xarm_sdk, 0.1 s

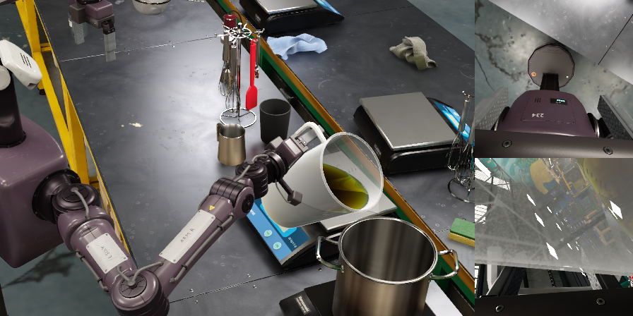R 565 -459 450, 100 8 -1, -5 51 -86, 67. L 310 -7 608, 0 0 -100, 0 -100 0, 110. Camera -569 -1338 1429, 58 57 -59, 71 -71 2
right.set_servo_cartesian([565.3, -458.5, 450.1, -90.6, 30.9, -85.9])
right.set_gripper_position(515)
left.set_servo_cartesian([309.8, -7.0, 607.7, -179.8, 0.2, 0.0])
left.set_gripper_position(850)

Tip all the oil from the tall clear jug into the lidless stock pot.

right.set_servo_cartesian([564.7, -465.6, 462.7, -90.2, 33.0, -85.7])
right.set_gripper_position(542)
left.set_servo_cartesian([308.2, -5.5, 608.0, -180.0, 0.1, 0.0])
